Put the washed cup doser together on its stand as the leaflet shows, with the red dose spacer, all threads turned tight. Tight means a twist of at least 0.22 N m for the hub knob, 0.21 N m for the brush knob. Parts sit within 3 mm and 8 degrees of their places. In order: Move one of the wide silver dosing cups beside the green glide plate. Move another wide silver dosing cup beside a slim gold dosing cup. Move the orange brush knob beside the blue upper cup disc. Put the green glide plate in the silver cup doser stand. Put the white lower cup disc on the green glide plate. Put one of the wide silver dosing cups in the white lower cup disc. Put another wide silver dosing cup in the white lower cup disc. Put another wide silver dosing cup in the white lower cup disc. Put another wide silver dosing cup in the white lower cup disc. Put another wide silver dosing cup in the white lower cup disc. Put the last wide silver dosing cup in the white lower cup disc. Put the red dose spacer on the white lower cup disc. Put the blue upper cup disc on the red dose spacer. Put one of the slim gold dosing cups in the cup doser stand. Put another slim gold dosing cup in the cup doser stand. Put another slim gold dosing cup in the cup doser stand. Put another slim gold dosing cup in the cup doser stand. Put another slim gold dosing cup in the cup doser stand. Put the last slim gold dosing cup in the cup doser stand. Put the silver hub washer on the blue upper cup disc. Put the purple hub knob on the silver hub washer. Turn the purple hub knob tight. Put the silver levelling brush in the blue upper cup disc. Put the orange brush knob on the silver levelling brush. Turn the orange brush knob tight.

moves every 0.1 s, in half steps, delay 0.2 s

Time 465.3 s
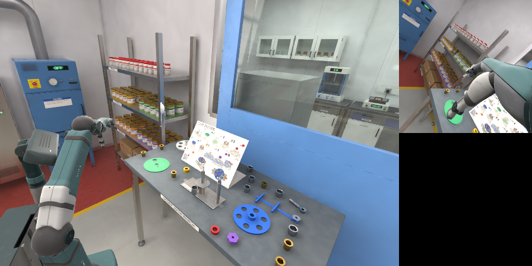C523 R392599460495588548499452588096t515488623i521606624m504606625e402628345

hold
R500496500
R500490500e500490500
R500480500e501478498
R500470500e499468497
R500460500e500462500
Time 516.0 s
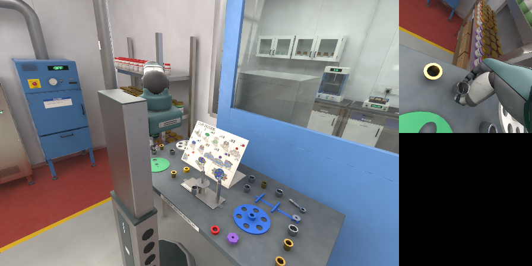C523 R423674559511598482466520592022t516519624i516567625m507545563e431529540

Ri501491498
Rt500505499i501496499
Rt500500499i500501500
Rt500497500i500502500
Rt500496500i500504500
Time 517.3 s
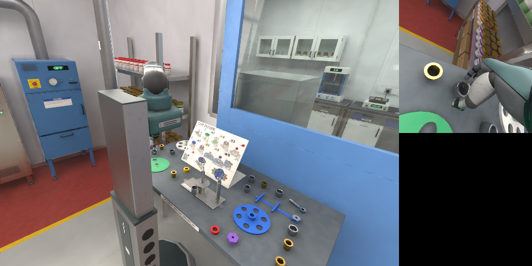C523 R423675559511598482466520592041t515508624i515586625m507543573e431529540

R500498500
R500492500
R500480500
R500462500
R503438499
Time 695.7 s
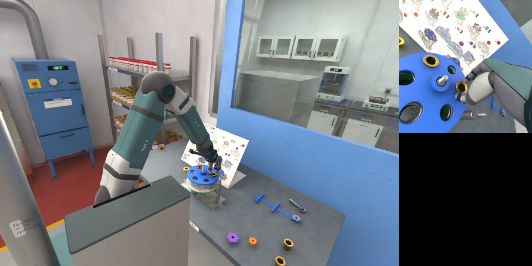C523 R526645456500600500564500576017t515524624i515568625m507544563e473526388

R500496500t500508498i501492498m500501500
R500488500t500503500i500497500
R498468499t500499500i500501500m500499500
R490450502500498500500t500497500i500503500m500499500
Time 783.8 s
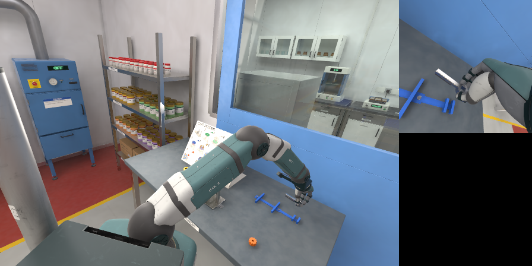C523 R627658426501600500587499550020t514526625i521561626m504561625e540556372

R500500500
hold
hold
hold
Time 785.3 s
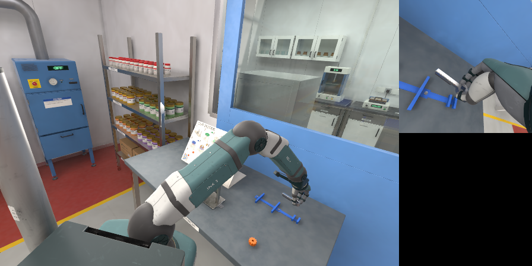C523 R623657427500600500586500551019t515526624i521561626m505562625e538554372

R497498501 B487499567
B488499566
B490499559
B491500547
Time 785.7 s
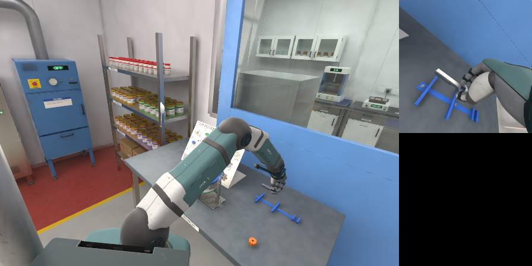C523 R601657446500600500576500565019t515526624i521561626m505562625e527554377

R500500500t505527491 B494500531
R501500498
R503500499
hold
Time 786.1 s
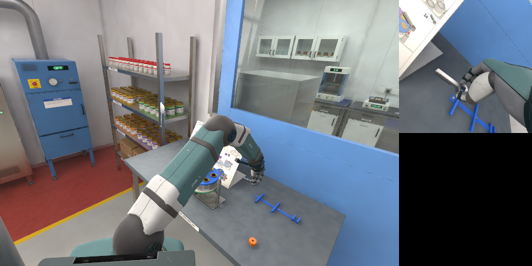C523 R581657459500600500565500576020t515526624i521560626m505561625e518554381

hold
hold
hold
hold
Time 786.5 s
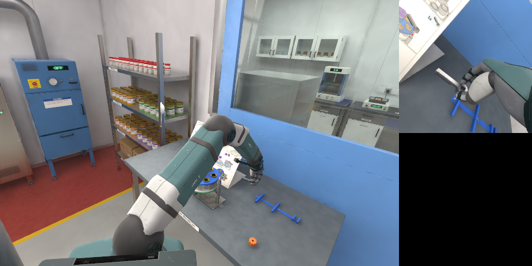C523 R582657459500600500565500576020t516526624i521560626m505561625e518554381

R489474495
R474448490
R444430478503500504500
R418426468505500504500
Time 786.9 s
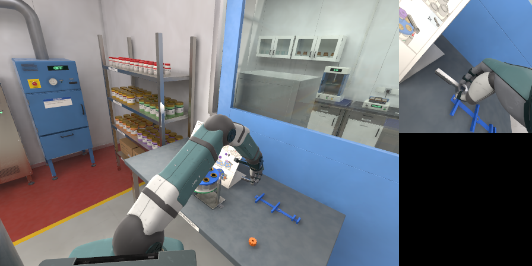C523 R581655459500600500565500576019t516526624i521560626m505561625e517552380

R397428460506502507500
R386432455505502509500m500493498
R382434455505500509500
R384436456505500509500
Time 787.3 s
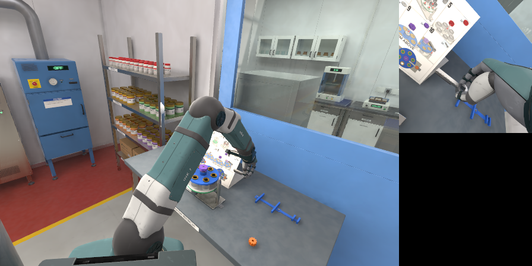C523 R562639452497600504566499575019t516526624i521560626m505561625e502532367

R386450457505498509500
R395470461505498509500
R430504475
R467532491
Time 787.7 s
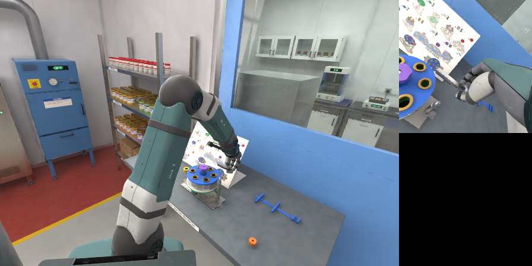C523 R539627442492599508566499575019t516526624i521560626m504561626e488521353

R488532501
R496512505499500502500
hold
hold
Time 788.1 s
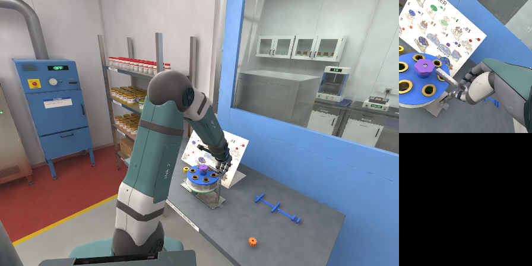C523 R532631440490599509565500576019t516526624i521560626m504561626e488522354

R502502505498498499500
R504504506498496499500
hold
R499502502i499478490m500494497
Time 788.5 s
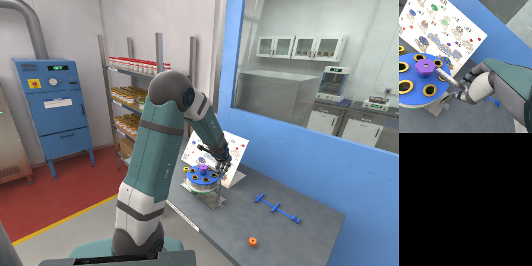C523 R532632440490599508565501576019t516526624i521560626m504561626e488522355

R499512502
R500526500
R500532500
R500534500t508527491
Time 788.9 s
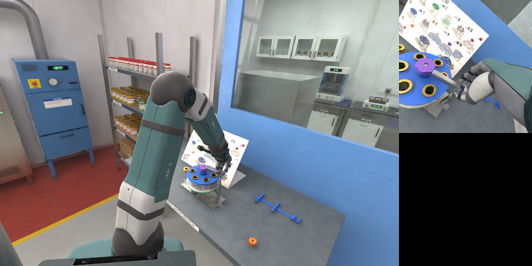C523 R532633441490599508564501577017t514527624i528558626m504560625e488522356

R500532500500500500500i490481491m501493498
R500530500
R498522499t509526491i490480490
hold
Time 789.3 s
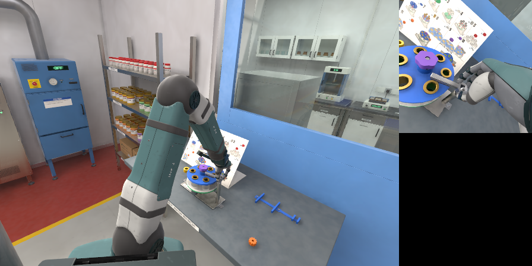C523 R532639441490599508564500577016t514527624i530556625m504561625e491524359

hold
Rt504527491i497479491m500493497
R502498496
R503482495t495520493m500492496
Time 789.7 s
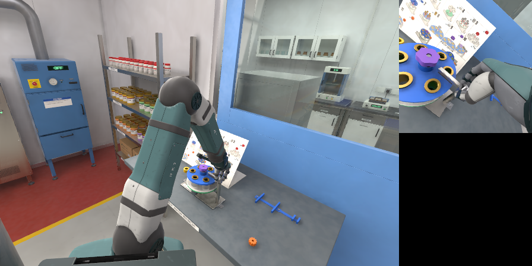C523 R532642441490599507564501577017t521527624i521557625m505561626e492525361

R503464495
R500452496t492520493i494483491
R501456498
R503472499
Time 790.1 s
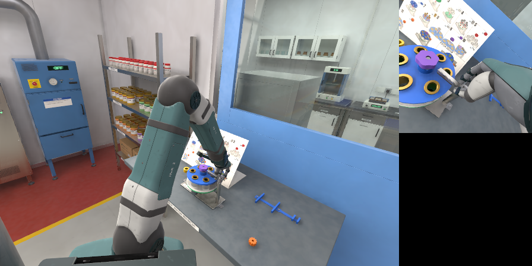C523 R532638441490599507564501577010t525531624i525553624m504560625e490523358

hold
Rt497524492i493489494m501491496
hold
R497498496t499524491i496489494
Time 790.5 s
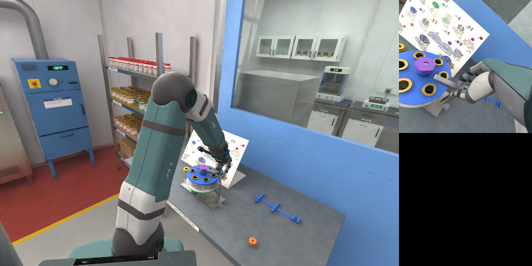C523 R533633441490599507564501577011t519529624i526549622m504562625e489522356

R491498482t502524491i501491496m500492497
R481498466
R471498449i498489495
R467500438
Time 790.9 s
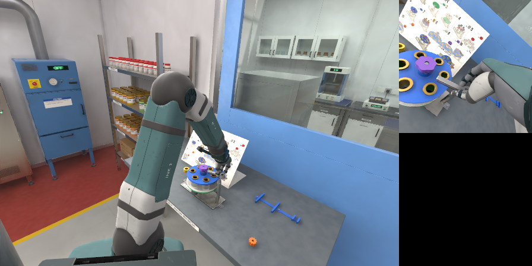C523 R532633439490599507564501577010t516530624i522551623m505560625e488522355

R471500444
R479500461
R489500481
R496500494499500502500t501522492m500491496
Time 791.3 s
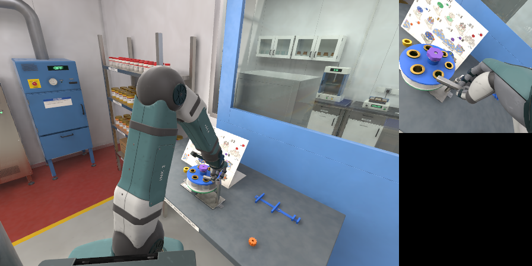C523 R525633427491599508564500577010t516531624i522552623m505561625e482518345

hold
hold
B500500501
B499500507
B499500519
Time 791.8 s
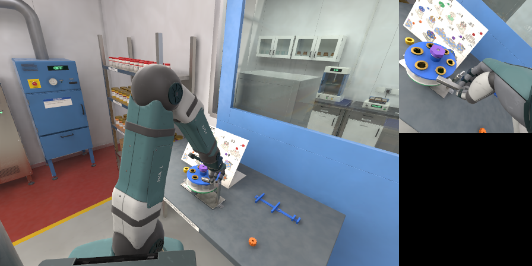C523 R524633425490599507565501576010t516531624i522552623m505561625e482518344

R498498499 B498500534
B497500548
B496500559
R498498499 B495500567
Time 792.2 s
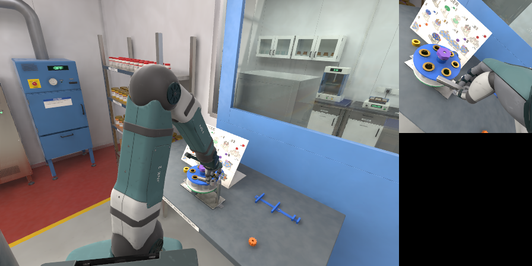C523 R516633428490599507559501581010t516531624i522552623m505561625e479518344

B495500573
B495500576
B495500576
B495500573
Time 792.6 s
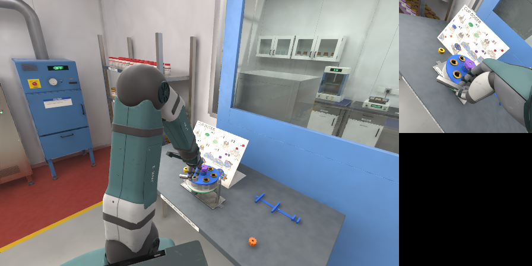C523 R492633432488599504542501591010t516531624i522552623m505561625e473518343

B495500568
B495500559
B496500548
B497500536
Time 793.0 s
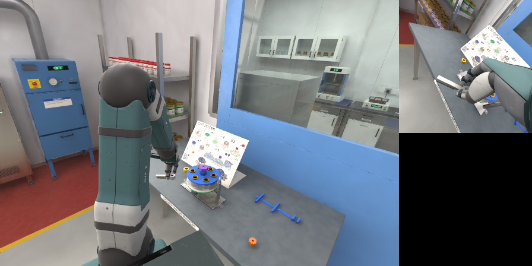C523 R470633432488599502524501597010t516531624i522552623m505561625e468518341

R499500502i498489495m500490495 B499500521
R501500503 B501500506
R502500501 B509500491
B522500478
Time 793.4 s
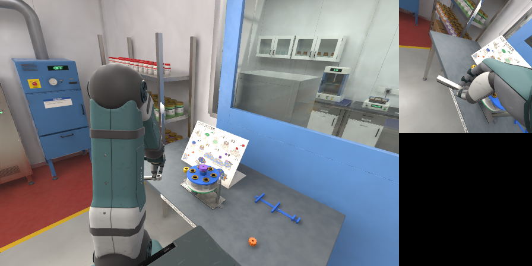C523 R457633430488599501513501599010t516531624i522552623m505561625e465518339

R498500504 B537499465
B549498453
R500502504 B557497447
B561497445
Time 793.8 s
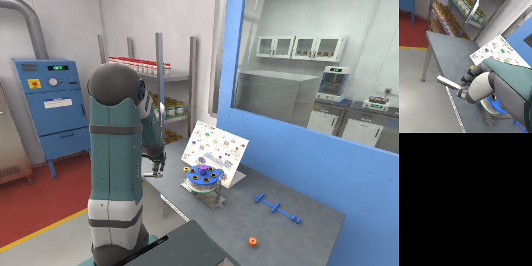C523 R458633437488599502518501598010t516531624i522552623m505560625e462518346

B561497445
B558497448
R501498498500500500500 B551497453
B541498463
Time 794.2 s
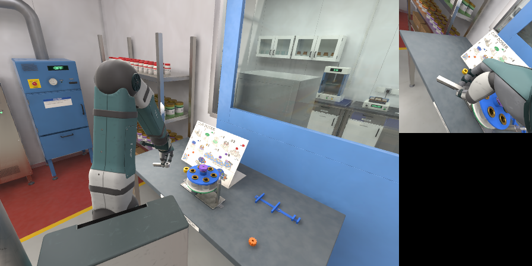C523 R465633461488599503535501594010t516531624i522552623m505560625e452518374

R501498498t500523491i498490495 B528499477
B514499490
R499498497
hold
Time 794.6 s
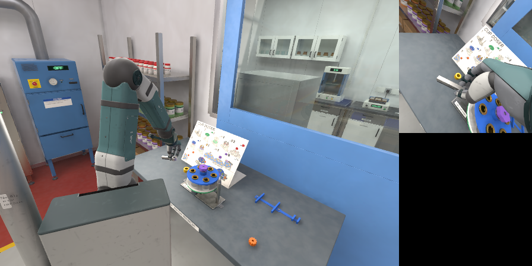C523 R471633474489599504544501590010t516531624i522552623m505561625e450518386

hold
Rt500522492i499490496
hold
hold
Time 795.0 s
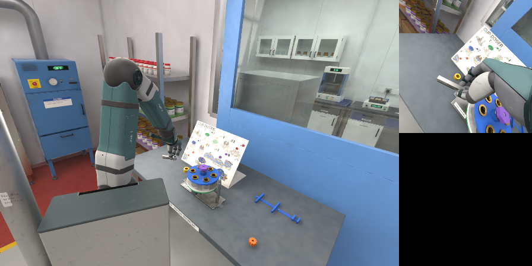C523 R471633474489599505544501590010t516531624i521552623m504561625e450518385

R521496488500504500500
R544492477498510499500
R571488463498518499500
R591484453496522498500
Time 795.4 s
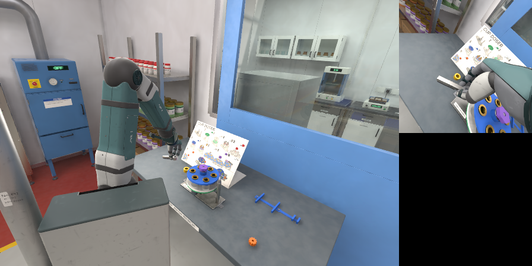C523 R473633473489599505546501589010t516531624i521552624m504561625e450518384

R605482446496526498500
R614482441497528496500
R618482439497528496500
R619480437495528497500
